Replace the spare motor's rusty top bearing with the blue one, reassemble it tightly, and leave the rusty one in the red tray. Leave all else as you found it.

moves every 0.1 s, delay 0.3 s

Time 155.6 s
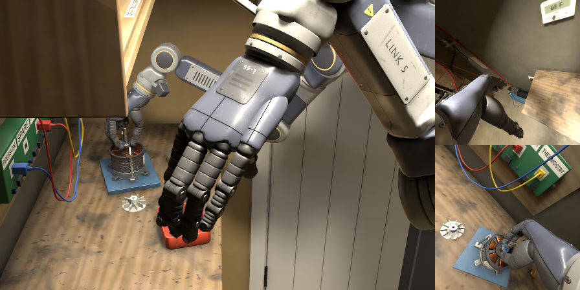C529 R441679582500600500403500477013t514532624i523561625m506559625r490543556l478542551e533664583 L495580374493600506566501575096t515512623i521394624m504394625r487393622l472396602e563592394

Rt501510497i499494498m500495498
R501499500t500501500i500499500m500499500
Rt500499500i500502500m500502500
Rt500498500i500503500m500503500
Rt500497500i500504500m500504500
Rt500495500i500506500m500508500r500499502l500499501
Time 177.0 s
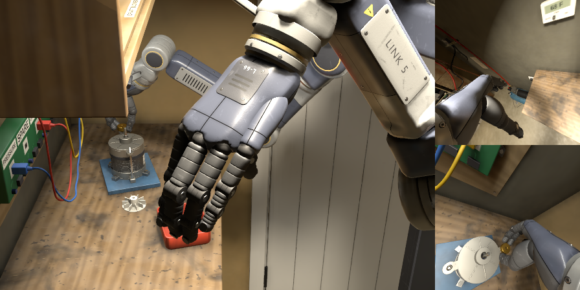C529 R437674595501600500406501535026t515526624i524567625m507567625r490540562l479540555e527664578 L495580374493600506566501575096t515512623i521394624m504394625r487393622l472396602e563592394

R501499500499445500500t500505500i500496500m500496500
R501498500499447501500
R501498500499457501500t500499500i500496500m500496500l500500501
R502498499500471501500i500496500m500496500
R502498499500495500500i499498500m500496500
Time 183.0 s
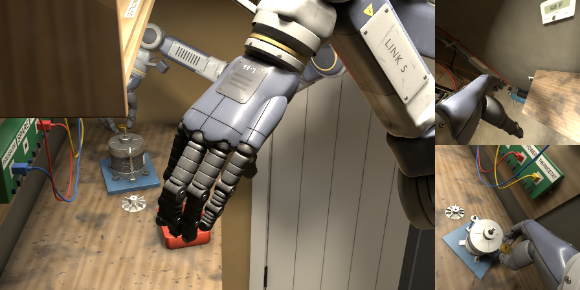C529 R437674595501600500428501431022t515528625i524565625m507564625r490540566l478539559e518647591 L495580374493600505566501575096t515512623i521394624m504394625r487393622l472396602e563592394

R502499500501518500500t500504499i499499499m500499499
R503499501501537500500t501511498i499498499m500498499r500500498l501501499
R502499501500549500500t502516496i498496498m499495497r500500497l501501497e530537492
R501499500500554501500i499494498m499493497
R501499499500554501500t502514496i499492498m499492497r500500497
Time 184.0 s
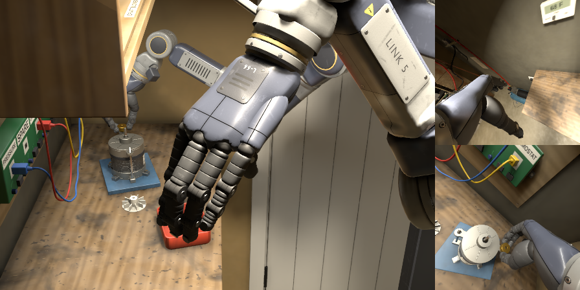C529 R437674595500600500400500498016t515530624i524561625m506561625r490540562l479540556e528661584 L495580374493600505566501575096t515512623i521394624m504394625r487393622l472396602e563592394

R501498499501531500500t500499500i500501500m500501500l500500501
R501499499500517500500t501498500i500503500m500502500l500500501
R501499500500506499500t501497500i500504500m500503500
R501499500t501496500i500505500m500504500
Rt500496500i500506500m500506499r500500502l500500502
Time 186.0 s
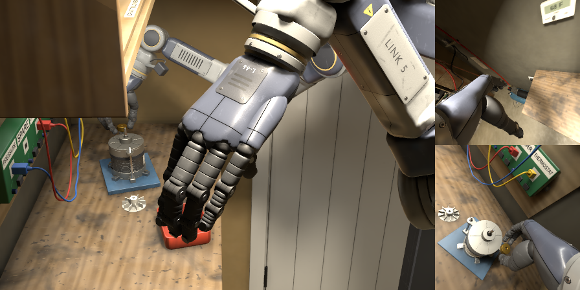C529 R437674595501600501421501438025t515527624i524567625m506567625r490540566l479539560e520649591 L495580374493600505566501575096t515512623i521394624m504394625r487393622l472396602e563592394

R501498499500507500500i500495500m500496501
R502500500501528500500i500501500m500495500e521525500
R502500501501544500500m500494500
R502499500500552500500t500502499i500499499m500499499
R502499500500554501500t500508498i499494499m500497498r500500499l500500499
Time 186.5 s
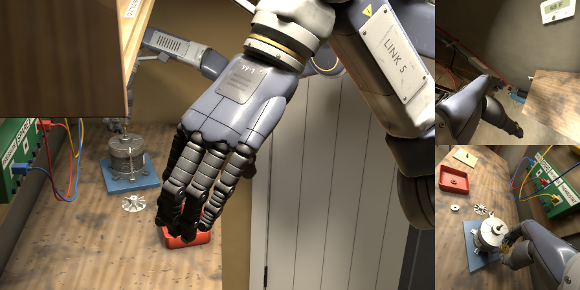C529 R437674595501600500449500414020t515526625i524561626m506562626r490540566l479539560e515642592 L495581374493600506566501575096t515512623i521394624m504394625r487393622l472396602e563592394

R502499500500554501500t501513497i499492498m500494496r500500497l501500497
R501499499500555500500t501515496i499491498m500491496
R501499499500555500500r500500497
R501499499501554500500t503514496r500500497l501500497e490504484
R501498499501548500500t502507499i499496499m500496499r500500499l500500499
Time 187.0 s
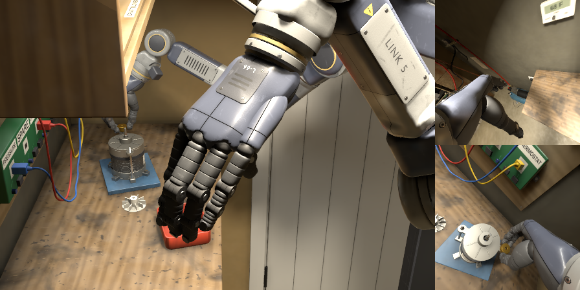C529 R437674595500600500401500488017t514529624i524560626m506561626r490540565l479539559e528660586 L495580374493600505566501575096t515512623i521394624m504394625r487393622l472396602e563592394

R501498499500538500500t501500500i500501500m499500500r500500501l500500501
R501499499500518500500t500498500i500502500m500502500
R501499499500494499500t500497500i500503500m500503500
R502499499500472499500t500497500i499504500m500503500
R502500500500456499500t501496500i499508500m500507499r500500501l500500501e514500515
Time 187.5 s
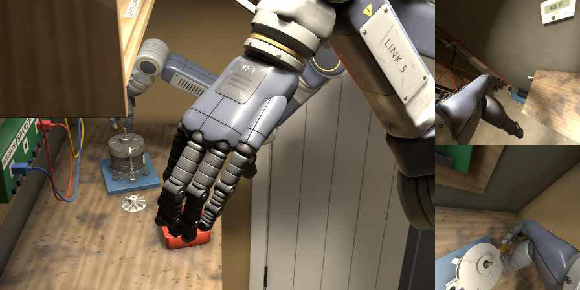C529 R437674595499600499430500571017t514528624i524560626m506561626r490540562l479539556e524663577 L495580374493600505566501575096t515512623i521394624m504394625r487393622l472396602e563592394

R502500500500448500500t501498500r500500502
R501499500499446500500t501500500m500504499l500500502
R501499500499445500500m500501500r500500502
R501499500499445500500
R501499501499446500500t501505500i500494499m500495500
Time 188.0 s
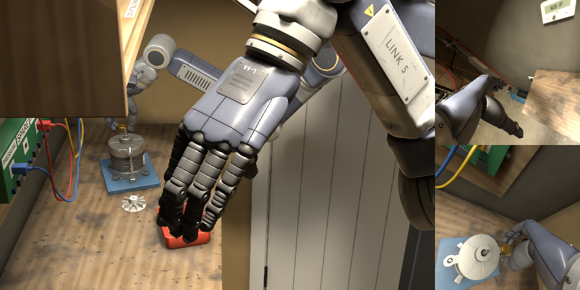C529 R437674595501600500401501515030t514524624i523568626m506569625r490540565l479539558e529661584 L495580374493600506566501575096t515512623i521394624m504394625r487393622l472396602e563592394

R501499500499446500500i500494500
R501498499499451501500t500505500i500494500m500495500
R501498499499462501500t500504500i500495500m500495500
R502498499t500499500i500494500m500495500
R502499499501507501500i500498500m500495500
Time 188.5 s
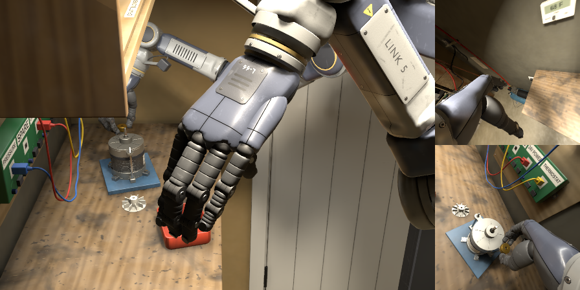C529 R437674595501600500428501431023t515528624i524565625m506566625r490540566l479539559e520648592 L495580374493600505566501575096t515512623i521394624m504394625r487393622l472396602e563592394

R502500500501528500500m500495500e522526500
R502499501500544500500t500508498i500497499m500499499
R502499501500552500500t501513497i499494498m500497498r500500497l500500498
R502499500500554500500t501517496i499491497m500494496l501500497
R501499499500555500500t502514496m500492496
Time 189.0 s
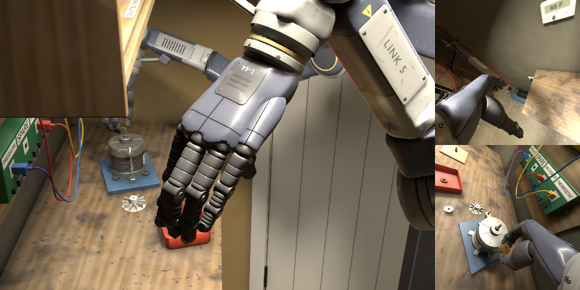C529 R437674595501600500439500421019t515526625i524561626m506560626r490540566l479539559e518645593 L495581374493600506566501575096t515512623i521394624m504394625r487393622l472396602e563592394

R501499499501555501500r500500497l501501497
R501498499501554500500e499511483
R501498499500554500500r500500497l500500498
R501498499500548500500t501507499i499496499m499496499r500500499
R501498499501538500500t500501500i500501500m499500500r500500502l500499501
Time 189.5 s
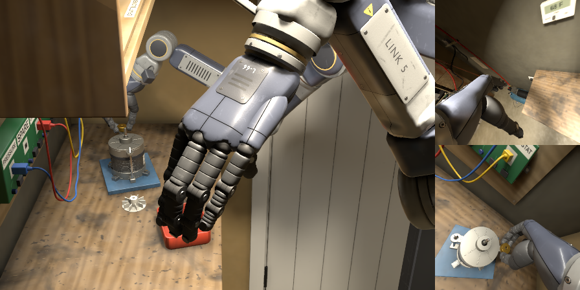C529 R437674595500600500400500509016t514530624i525560626m507561625r491540563l479539556e529662584 L495580374493600505566501575096t515512623i521394624m504394625r487393622l472396602e563592394

R501498499501518500500t500499500i500502500m500502500r500500502
R501498499500494500500t501498500i500503500m501503500
R501499500500472499500t501496500i500504500m501503500e510501511
R501500500500456499500t501495500i500507500m500505500r500500501l500500501
R502500500499448500500t501497500r500500502l500500502
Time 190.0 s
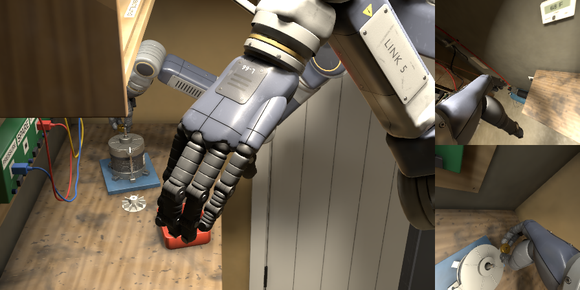C529 R437674595500600500431500572020t513528624i525562626m506563626r491540562l479539556e524662578 L495581374493600506566501575096t515512623i521394624m504394625r487393622l472396602e563592394

R501499500499445500500t501500500i499504500
R501499500500445500500r499500502l500500502
R501499500499445500500l500500502
R501499500499445500500t500506500i500494500m500494500r499501502
R501498499499445501500t500505500
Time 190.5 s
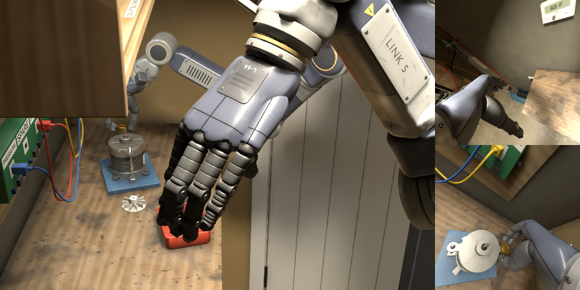C529 R437674595501600500400501495030t515524624i524569626m507568626r491540564l479539558e528659587 L495580374493600505566501575096t515512623i521394624m504394625r487393622l472396602e563592394

R501498499499452501500t500505500i500494500m500494500
R501498499499463501500t500499500i500494500m500494500
Ri500494500m500494500
R502499500500506500500i500493500m500497500e506503502
R502499500501528500500t500508499i499498499m500499499r500500499
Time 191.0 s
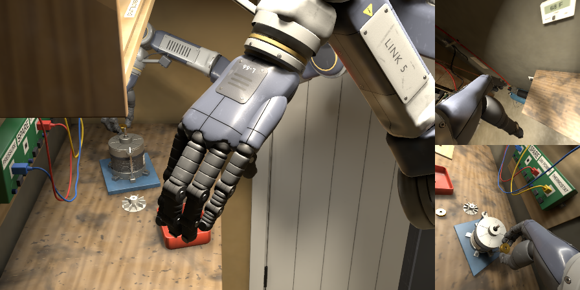C529 R437674595501600500441500419020t515528625i524563626m507563626r490540566l478539559e517644593 L495580375493600505566501575096t515512623i521394624m504394625r487393622l472396602e563592394

R503499501501544500500t501515497i499497498m499497498r500500497l500500498
R502500501500552500500t502518495i498495497m499494496l501500497
R501499500500554501500m499492496r500500497
R501499499500555501500t502513496i498492497r500500497l501501497
R501499499500555500500
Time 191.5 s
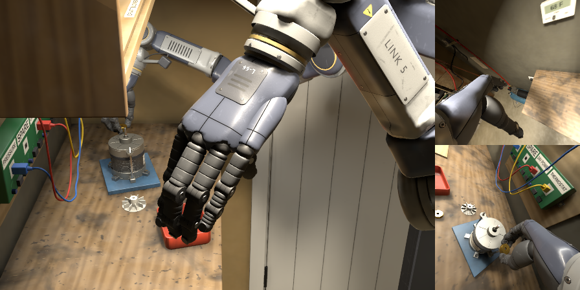C529 R437674595501600501425501434017t514529625i524560626m507561626r490540565l478539559e522649593 L495580374493600506566501575096t515512623i521394624m504394625r487393622l472396602e563592394

R501498499500555500500r500500497l501501498e498511484
R501498499500554500500r500501497l500500498
R501498499501548500500t501507498i499496499m500496498r500500499l500500499
R501498499501538500500t501500500i500501500m500499500r500500501l500500501
R501498499500524500500t500499500i500502500m500502500
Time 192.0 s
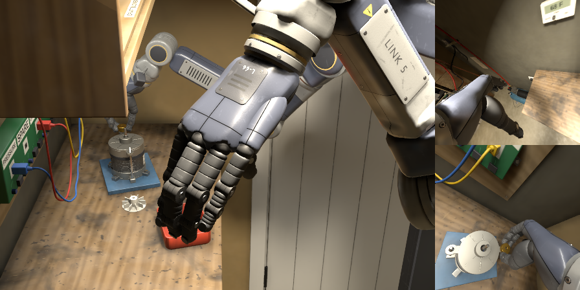C529 R437674595500600499408500539016t514530624i524560625m506561625r490540561l479540555e528663581 L495581374493600505566501575096t515512623i521394624m504394625r487393622l472396602e563592394

R501498499500511500500t501498500i500503500m500503500
Rt501497500i500504500m500504500
Rt501495500i500506500m500506500r500500502l500500501
Rt500497500l500500502
Rt500499500r500500502
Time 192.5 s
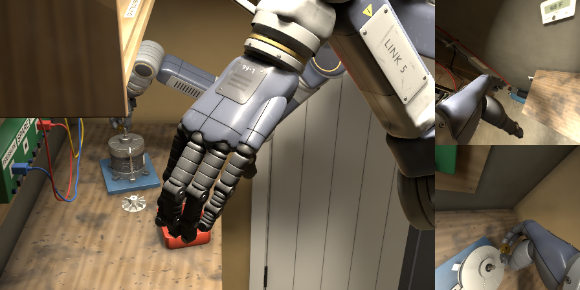C529 R437674595499600500437500578021t514527624i524563625m506563626r490540561l479540555e523662578 L495580374493600505566501575096t515512623i521394624m504394625r487393622l472396602e563592394

Rr500500502l500500502
R501500500r500500502l500500502
Rr500500502
Rr500500502
Rl501499501
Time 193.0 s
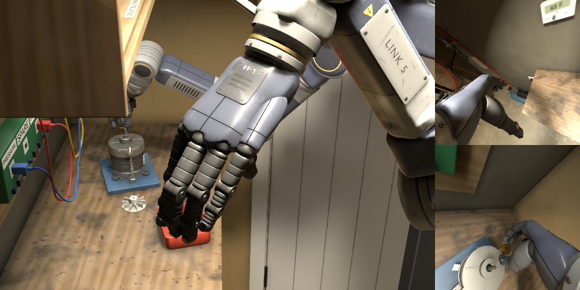C529 R437674595500600500437500577029t515524624i524568625m506569626r490540564l478540557e523662578 L495580374493600506566501575096t515512623i521394624m504394625r487393622l472396602e563592394

hold
R502500500500498500500
R502499500500488500500
R501499500500477500500e511501510
R501499500500463500500
R502499501500451499500
R502499500499446500500
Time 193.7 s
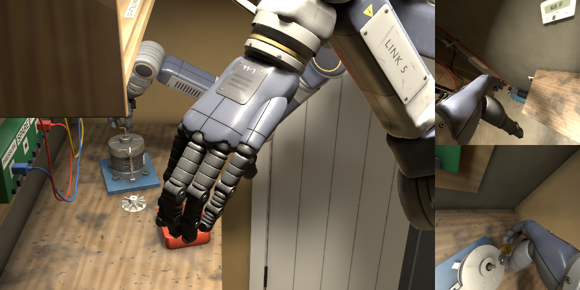C529 R437674595500600500428500569029t515524624i524568625m506569626r490540566l479539559e525662580 L495581374493600506566501575096t515512623i521394624m504394625r487393622l472396602e563592394

R501499500499446501500
R501499500499446501500
R501499500499445500500t500504500i500496500m501495500
R501498500499445500500t500505500i500495500m501494500
R501498500499447501500i500495500m500494500
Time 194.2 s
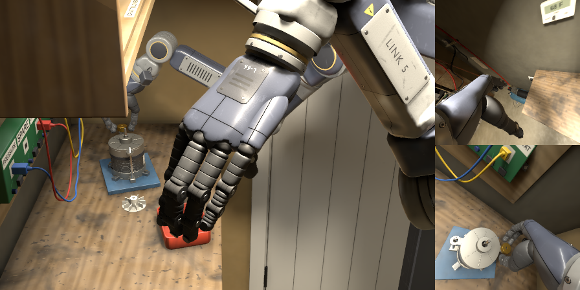C529 R437675595501600500401501484029t515524624i524568625m506569626r490540566l479539559e528657589 L495580374493600506566501575096t515512623i521394624m504394625r487393622l472396602e563592394

R501498499500457501500t500504500i500495500m500494499
R501498499500471501500t500501500i500495500m500494500
R502498499500495500500t500499500i500494500m500497500
R502499500500518500500t501506499i500498499m500499499e514515502
R503500500501537500500t501513497i499497498m500497498r500500497l500500498
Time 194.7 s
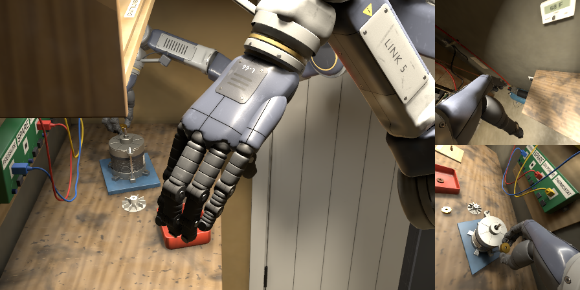C529 R437675595500600500451500413019t515528625i524563626m506562626r490540566l479539559e514640593 L495580375493600505566501575096t515512623i521394624m504394625r487393622l472396602e563592394

R503499500501549500500t502518495i499495498m499495497
R502499500500553501500t502513496r500500497l501500497
R501499499500554501500t503513496i499493498m499492497r500500497
R500499499500555500500r500500497l501501497
R500498499500555500500r500500497e502514484
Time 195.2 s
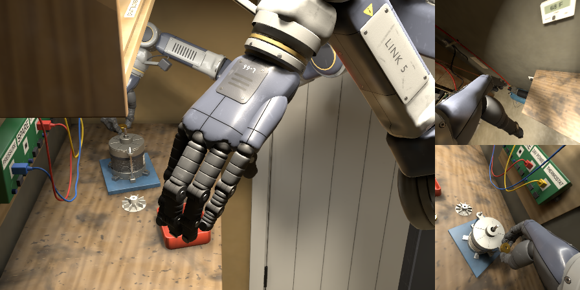C529 R437675595501600500413501450016t514531624i524562625m506562626r490540564l479539558e527655591 L495580375493600505566501575096t515512623i521394624m504394625r487393622l472396602e563592394

R501498499500554500500m500494497r500500497l500500498
R501498499500552500500t502510498i499495499m500495498l500500499
R500498499501543500500t501503499i500498499m500498499r500500501
R500498499501530500500t500499500i500501500m500501500l500500501
R501498499501506500500t500498500i500503500m500502500
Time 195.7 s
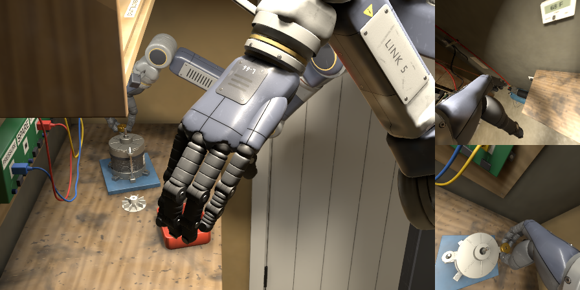C529 R437675595500600499408501538016t514530624i524561625m506560625r490540560l479540554e529662583 L495580374493600505566501575096t515512623i521394624m504394625r487393622l472396602e563592394

R501499499500482499500t501498500i500504500m500503500e507499508
R501500500500463499500t500496500i500505500m500504500
R502499500499452500500t501496500i500505500m500507500r500500502l500500502
R502500500499447500500t500498500m500505500r500500503l501499502
R501499501500445500500t501500500r500501503l501499503
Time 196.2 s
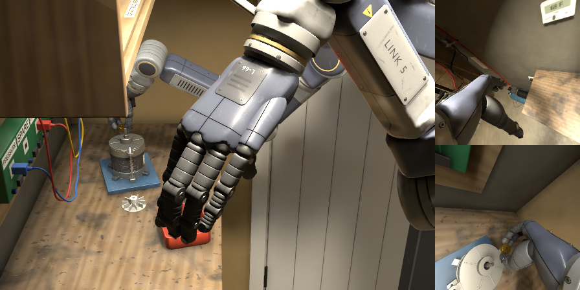C529 R437675595500600500424500565021t514527624i524563625m506563626r490540561l479540555e526662580 L495581374493600506566501575096t515512623i521394624m504394625r487393622l472396602e563592394

R500499500500445500500i499501500r500500502l500500502
R501499500499445500500t500505500i499496500m501495500r500500503l500500503
R501499500499445500500t500505500i500495500
R501498499499447500500t500505500i500495500m500494500
R502498499499457501500t500504500i500495500m500494500
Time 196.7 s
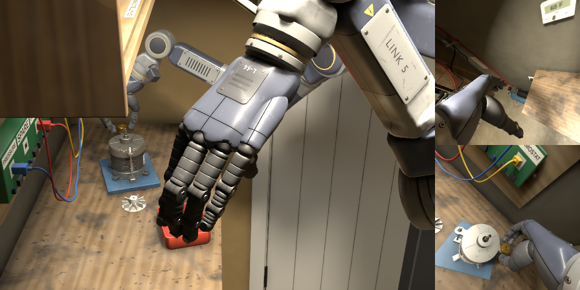C529 R437675595501600501406501465029t515525624i524568625m506569626r491540564l479539558e526654591 L495580374493600506566501575096t515512623i521394624m504394625r487393622l472396602e563592394

R502498499499471501500t500499500i500495500m500494500
R501498499500495500500i500495500m500497500e496492502
R501499500500518500500t500506498i499498499m500498498r500500499l500500499
R503500501501537500500t501514497i499497499m500497498r500500497l500500498
R503499501501549500500t502518495i499496498m500495497l501500497
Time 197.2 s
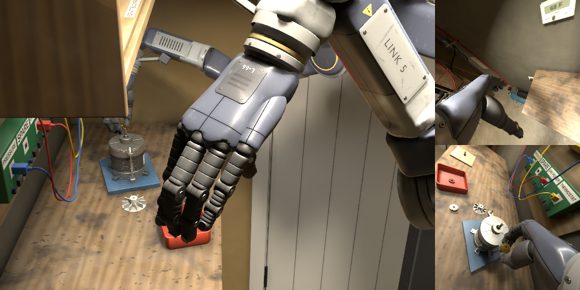C529 R437674595500600500455500411019t515527625i524562626m506561626r490540566l479539560e515639594 L495580374493600505566501575096t515512623i521394624m504394625r487393622l472396602e563592394

R502499500500553501500i499494498r500500497
R501499499500554501500t503513496i499493497m499493497r500500497l501501497
R500498498500555500500
R500498499500555500500r500500497l500500498e502514484
R500498499500554500500r499500497l500500498
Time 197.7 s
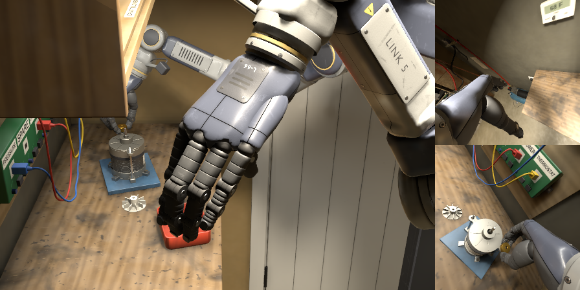C529 R437675595501600500405501468016t514531624i524562626m507562625r491540563l479539557e529657590 L495580375493600505566501575096t515512623i521394624m504394625r487393622l472396602e563592394

R501498499501552500500t502510497i499495498m500495498r500500498
R501498499501543501500t501504499i500499499m500499499r500500501l500501500
R500498499501530501500t500499500i500501500m500501500l500500501
R500498499500506499500t500498500i500503500m500502500e494496501
R501498499500482499500t501497500i500504501m500503500
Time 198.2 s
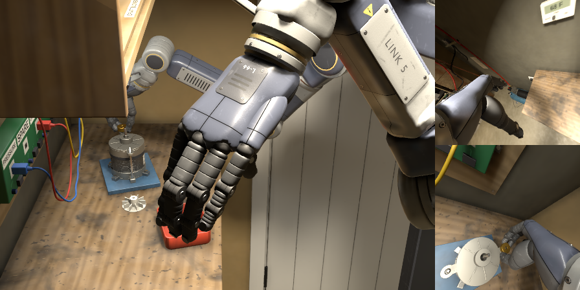C529 R437675595500600499417501555016t514530624i524561625m506561625r490540559l479540554e528662582 L495580374493600505566501575096t515512623i521394624m504394625r487393622l472396602e563592394

R501499500500463499500t500497500i500505500m500504500
R502500500500451499500t500497500i500503500
R502500500499446500500t500499500i500502500m500504500r500500501l501500501e510492519
R501500500499446500500i500502500r500500502l500500502
R501499500500446500500t501500500r500501503l500499502
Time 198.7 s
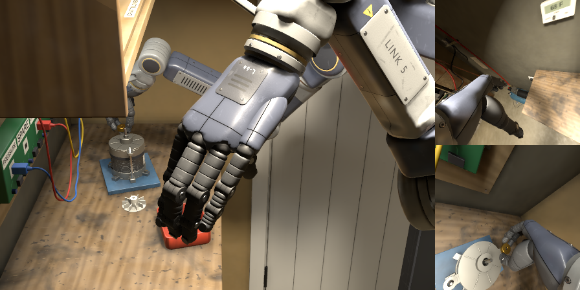C529 R437674595500600500415500552024t514526624i524565625m506565625r491540561l479540555e528662583 L495580374493600506566501575096t515512623i521394624m504394625r487393622l472396602e563592394

R501499500499445500500t501504500i499497500m500496500r499500504l500500504
R501499500499445500500t501505500l500500503
R501498500499447501500m500495500
R501498499499457501500t500501500i500496500m500495500r500500501
R501498499499471501500t500498500m501495500
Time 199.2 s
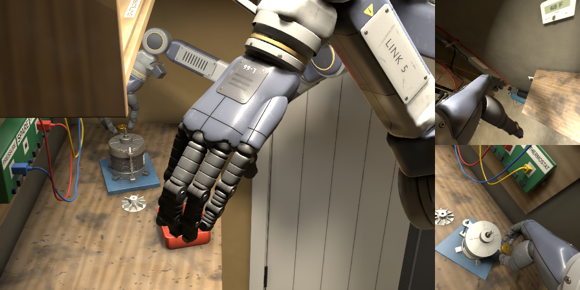C529 R437675595501600501411501455027t515526624i524568625m506568625r490540564l479539557e527653592 L495580374493600506566501575096t515512623i521394624m504394625r487393622l472396602e563592394

R502498499500494500500i500496500m501495500
R502498500501518500500t500501500i500501500m501500500
R502499501501537500500t501507499i500499500m500499499r500500499l501500499e528530501
R503500500500549500500t501511498i500497499m499497498r500500497l501500497
R502499499500553500500t501512497i499495498m499495497
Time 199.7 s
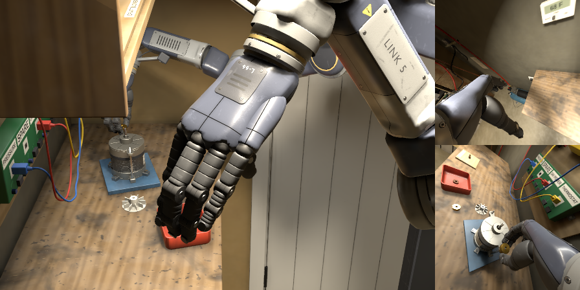C529 R437675595500600500449500414020t515526624i524562625m507560626r490540566l478539559e518642594 L495581374493600506566501575096t515512623i521394624m504394625r487393622l472396602e563592394

R501499499500554500500t501511497i499494498m499493497r500500497
R501499499501555501500t502512497m500492497r500500497l501500498
R501499499501555501500l501500498
R501499499500554500500i499494498r500500497l500500498e493508484
R501499499500553500500t502510498i499496499m500494498
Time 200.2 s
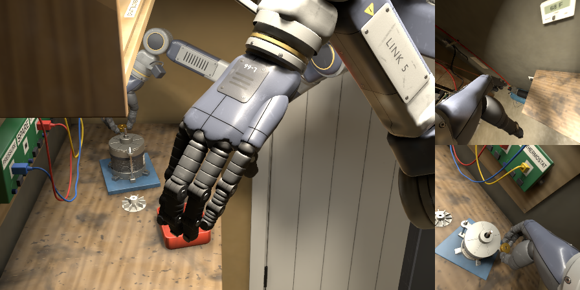C529 R437675595501600500402501478017t514530624i524562625m506561625r490540563l479539557e529656591 L495580375493600505566501575096t515512623i521394624m504394625r487393622l472396602e563592394

R500498499501544500500t501503499i500499499m500498499r500501500l500500501
R500498499501531500500t500499500i500501500m500501500r500500502
R501498499501517500500t500498500i500503500m500502500
Rt501497500i500504501m500503500
R501499500t501497499i500504500m500504499
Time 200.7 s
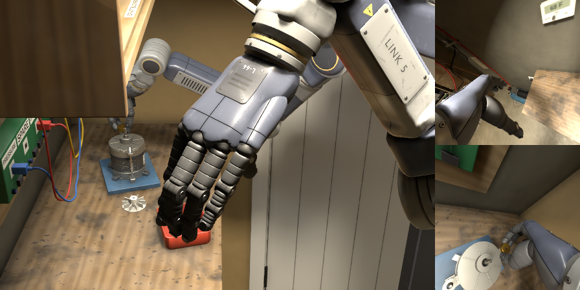C529 R437675595500600499426500567017t514529624i524562625m507561625r490540560l479539555e526661582 L495580374493600505566501575096t515512623i521394624m504394625r487393622l472396602e563592394

Rt500497500
Rt500499500i500502500m500504500r500500501l500500501
R501500499500496499500i500502500r500500502l500500502
R501500499500486499500t501500500
R502499500500474500500r500500502l500500502e513502510
